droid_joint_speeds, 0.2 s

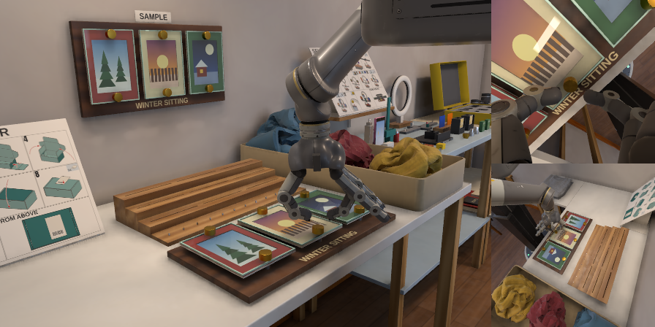R joints 77 86 42 135 76 -68 63, 303 -106 68, -6 -3 -100, -92 -38 6, 30, tips 0 -28 158, 30 125 157, 0 25 160, -30 124 157. Torso joints 987. Camera 16 666 401, 50 -83 -25, -86 -51 -3

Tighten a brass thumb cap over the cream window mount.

[0.00, 0.02, -0.02, -0.02, -0.03, 0.01, 0.00, 0.80, 0.000, 0.000, 0.000, 0.000, 0.000, 0.000, 0.000, 0.000, 0.000, 0.000, 0.000, 0.000, 0.000]
